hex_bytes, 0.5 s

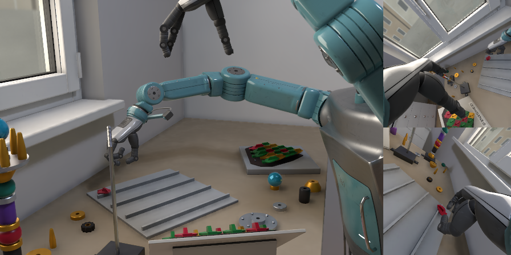R -198 384 1032, -4 99 -10, -74 -9 -67, 9, tips 17 29 107, 18 64 108, 7 44 74. L 12 48 761, 0 100 0, 100 0 6, 96, tips 15 12 123, 21 -106 124, 4 -106 125. Base. Camera 464, 0 26 97, 100 1 0

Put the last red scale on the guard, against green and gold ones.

74CA57A277FB7E6910E71800800800800800800800800800800800800800800800000800800800800800800800800800800800800
